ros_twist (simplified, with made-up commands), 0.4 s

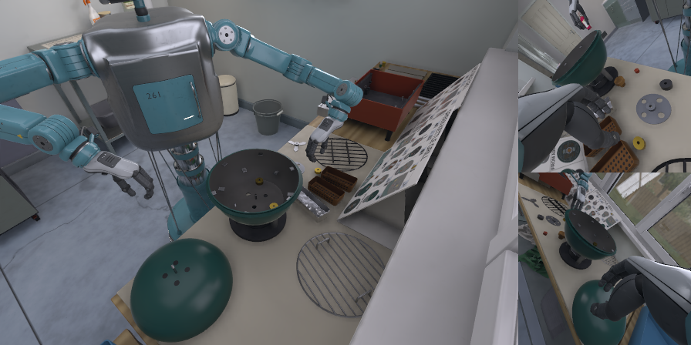R 479 -139 1003, 6 8 -99, 54 84 10, 33, tips 15 23 124, 23 71 125, 7 71 125. L 433 432 900, 0 -1 -100, -36 93 -1, 38, tips 15 -20 124, 24 -73 125, 6 -73 125. Base. Camera 1033 8 1492, -69 23 -68, 37 93 -5

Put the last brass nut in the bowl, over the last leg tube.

right_twist: {linear: {x: 0.000, y: 0.000, z: 0.000}, angular: {x: 0.00, y: 0.00, z: 0.00}}
right_gripper: {position: 0.033}
right_thumb: {thumb_x: 0.000, thumb_y: 0.000, thumb_z: 0.000}
right_index: {index_x: 0.000, index_y: 0.000, index_z: 0.000}
right_middle: {middle_x: 0.000, middle_y: 0.000, middle_z: 0.000}
left_twist: {linear: {x: -0.031, y: 0.046, z: -0.078}, angular: {x: 0.01, y: 0.01, z: -0.22}}
left_gripper: {position: 0.038}
left_thumb: {thumb_x: 0.000, thumb_y: 0.000, thumb_z: 0.000}
left_index: {index_x: 0.000, index_y: 0.000, index_z: 0.000}
left_middle: {middle_x: 0.000, middle_y: 0.000, middle_z: 0.000}
cmd_vel: {linear: {x: 0.000, y: 0.000}, angular: {z: 0.000}}
